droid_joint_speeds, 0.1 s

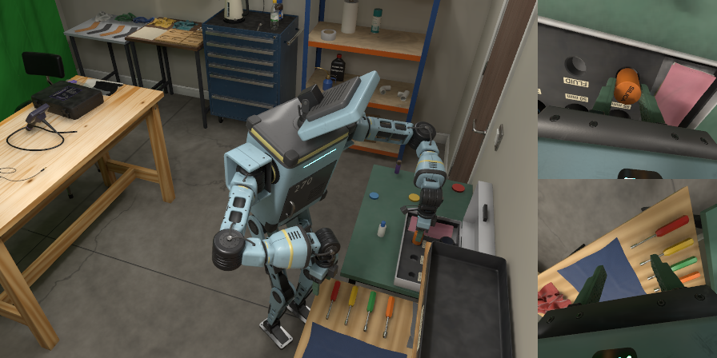R joints 102 56 -96 121 85 -83 53, 392 -245 978, 1 0 -100, -21 98 0, 70. L joints 92 53 -97 104 79 -76 80, 451 283 894, 0 0 -100, -46 89 0, 36. Torso joints 490. Base. Camera 959 -985 2192, -58 51 -63, 66 75 0

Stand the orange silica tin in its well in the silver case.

[0.00, 0.00, 0.00, 0.00, 0.00, 0.00, 0.00, 0.37, -0.04, -0.01, -0.01, -0.03, -0.03, 0.04, 0.00, 0.71, 0.000, 0.000, 0.000, 0.00]
